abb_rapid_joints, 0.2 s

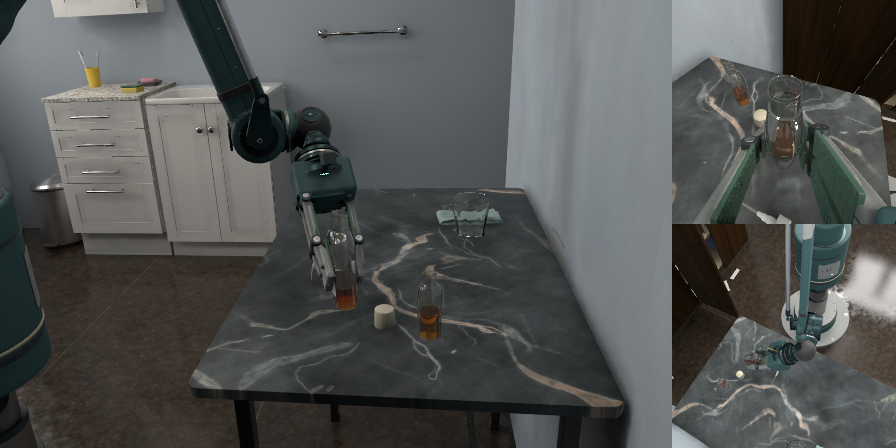R joints 26 45 163 -50 88 -91, 544 -514 81, -31 -70 -64, -91 41 0, 40. Torso joints 179. Camera 8 -1247 518, 54 76 -36, 80 -60 -5
MoveAbsJ [26.5,44.6,162.7,-49.8,88.1,-91.3], vmax, fine, tool0;
g_MoveTo 40.0;
Set_torso [179.0];

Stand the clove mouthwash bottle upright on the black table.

MoveAbsJ [26.4,46.0,163.7,-49.9,88.5,-91.4], vmax, fine, tool0;
g_MoveTo 28.8;
